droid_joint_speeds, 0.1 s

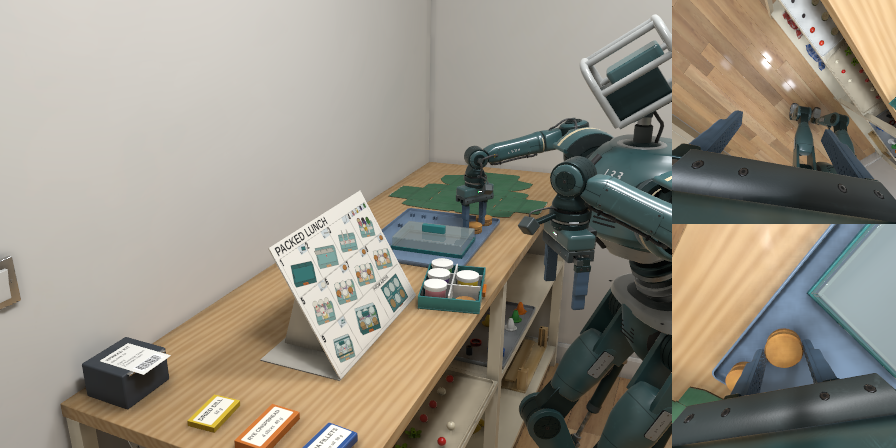R joints 87 114 -98 114 -94 80 -112, 234 -543 36, -1 -1 -100, 93 38 -1, 51. L joints 112 77 -87 122 -72 107 -132, 337 327 220, 0 0 -100, 0 -100 0, 110. Torso joints 383. Base. Camera 841 1389 751, -8 -94 -34, -99 10 -3

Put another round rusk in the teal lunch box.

[0.29, 0.01, 0.36, 0.06, 0.15, 0.62, 0.03, 0.55, -0.01, -0.01, -0.01, 0.00, -0.01, -0.01, 0.01, 0.00, 0.004, 0.000, 0.000, 0.00]
